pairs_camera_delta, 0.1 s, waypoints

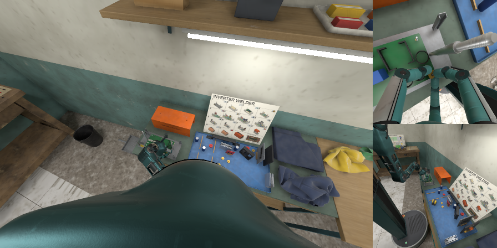R -123 193 840, 42 40 81, 33 77 -55, 9, tips 0 -17 151, 5 3 145, -14 8 149. Base. Camera 852, 0 -54 -84

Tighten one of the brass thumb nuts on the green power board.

position x=-2 y=+4 z=+2 rotation rx=-0.5 ry=+18.7 rz=+29.1 grip=+9 thumb thumb_x=+0 thumb_y=+28 thumb_z=-18 index index_x=-24 index_y=-14 index_z=-20 middle middle_x=+32 middle_y=-18 middle_z=-26 | base forward=+0 left=+0 turn_left=+0.0
